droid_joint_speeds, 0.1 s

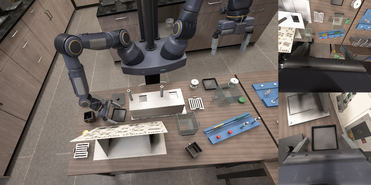R joints 26 51 -14 98 44 48 29, 432 -284 23, 12 63 -77, 98 -19 0, 110. L joints 11 -13 10 107 -18 65 0, 377 300 401, 34 0 -94, 0 100 0, 110. Torso joints 571. Base. Camera 829 -56 832, -56 -7 -83, 6 99 -13

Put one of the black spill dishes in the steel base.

[0.00, 0.03, 0.03, 0.02, 0.04, -0.05, 0.00, 0.36, 0.00, 0.00, 0.00, 0.00, 0.00, 0.00, 0.00, 0.00, 0.000, 0.000, 0.000, 0.00]
